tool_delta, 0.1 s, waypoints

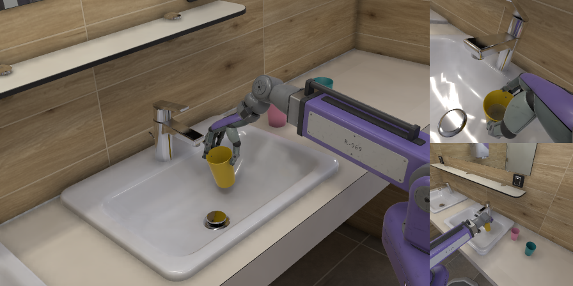R -28 735 1247, -14 96 -26, -87 0 49, 63, tips 16 11 122, 21 91 123, 4 87 123, -12 83 120, -28 83 106. Camera 1662, -3 48 87, 100 6 0

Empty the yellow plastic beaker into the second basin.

R487510478498471508486t503540488i499477501m501482497r500499500l500500500
